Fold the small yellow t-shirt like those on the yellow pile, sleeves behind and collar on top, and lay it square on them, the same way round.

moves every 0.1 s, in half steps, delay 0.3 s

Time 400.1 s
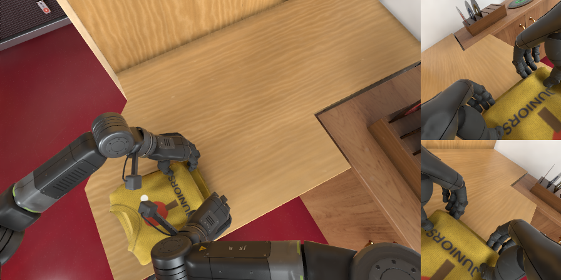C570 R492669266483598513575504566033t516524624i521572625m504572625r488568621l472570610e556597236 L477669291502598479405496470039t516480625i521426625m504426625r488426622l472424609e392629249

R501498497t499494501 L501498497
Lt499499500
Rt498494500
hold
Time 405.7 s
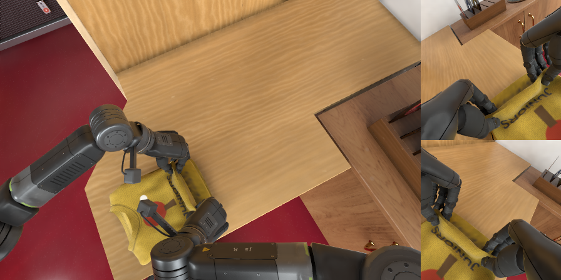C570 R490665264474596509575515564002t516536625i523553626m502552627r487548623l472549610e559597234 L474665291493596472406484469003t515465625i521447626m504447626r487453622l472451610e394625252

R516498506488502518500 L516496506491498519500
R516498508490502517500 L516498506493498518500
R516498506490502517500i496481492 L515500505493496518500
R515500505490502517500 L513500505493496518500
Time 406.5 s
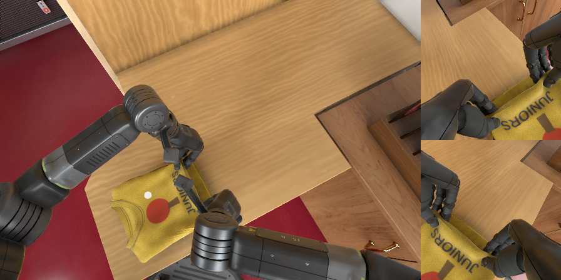C570 R494664266452588497571541558002t515536625i520553626m502552626r487548622l472549610e573599227 L479665293471587460415458469003t515465625i521448626m504447626r487453622l472451610e412619259

R508506503493502509500 L508506503496498510500
R504504500496502506500 L504502500499498507500
R502502499497500503500 L502500499500500504500
hold
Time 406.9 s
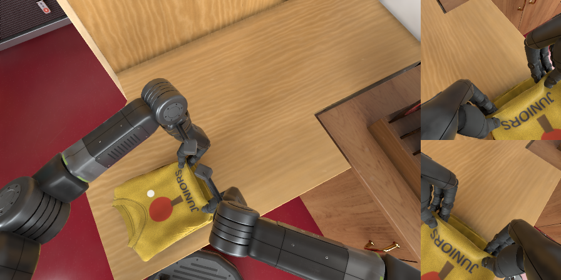C570 R497666267443581491567553553002t515535625i520553626m502552626r487548622l472549610e577602224 L481666295462581455420447471003t515465625i521448626m504447626r487453622l472451610e421616260

L499498498
hold
hold
hold
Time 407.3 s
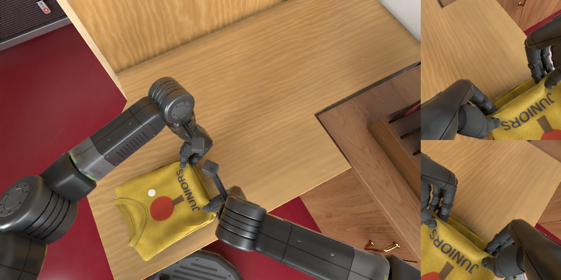C570 R497667268440579490565556551002t515535625i520553626m502552626r487548622l472549610e578603223 L482667295460579454422444471003t515465625i521448626m504447626r487453622l472451610e424615260

hold
hold
hold
hold
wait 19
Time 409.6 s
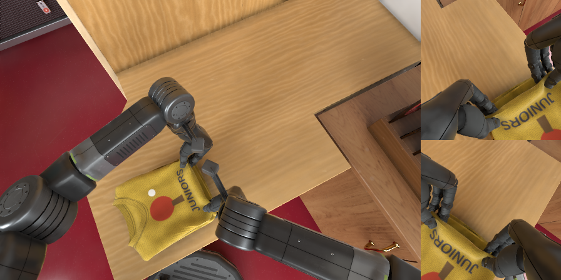C570 R497667268440579490565556551002t515535625i520553626m502552626r487548622l472549610e578603223 L482667295460579454422444471003t515465625i521448626m504447626r487453622l472451610e424615260

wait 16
R502498499
R505498502 L502500499
R510498502 L503500501
R510498502
R508498503 L502498499500498500500
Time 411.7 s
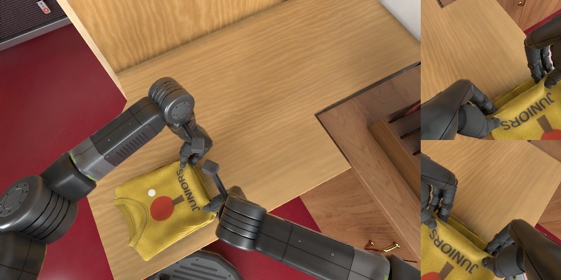C570 R498667268440579489565556551002t515535625i520553626m502552626r487548622l472549610e578603223 L482667295460579454422444471003t515465625i521448626m504447626r487453622l472451610e424615260

R505500502 L502498499
R504500500
R502498499502500499500
L499498498
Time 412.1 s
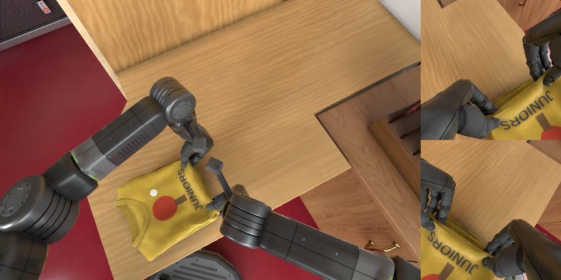C570 R499667269440579490565556551002t515535625i520553626m502552626r487548622l472549610e579602222 L483667295460579454423444471003t515465625i521448626m504447626r487453622l472451610e425615260

hold
hold
hold
hold
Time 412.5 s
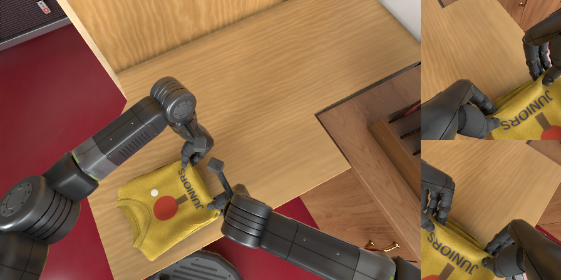C570 R500667269440580490565555552002t515535625i520553626m502552626r487548622l472549610e580603222 L483667295460579454423444471003t515465625i521448626m504447626r487453622l472451610e425615260

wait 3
R499498498499500503500
Rt503525489i500489495m502496496r499505500l499505500 L499498498499502498500t503475490i499511496m500503497r499494501l499495500
Rt501502497i501508500m501512500r499515501l497517501 Lt501497498i500494500m500490500r499484501l498482501
Rt500484500i501518500m501518500r499522500l500527500 L502496499t500515499i500482500m500480500r499476500l499474501
R502496499501500497500t500480500i500521499m501521500r500524500 L501494497501500497500t500520500i500479499m500484500r500477499l500480500
R502494499503500497500t500481500i500516498m501515499r501514499 L499494498503500497500t500520499i500480497m500487499r501486499l501491499
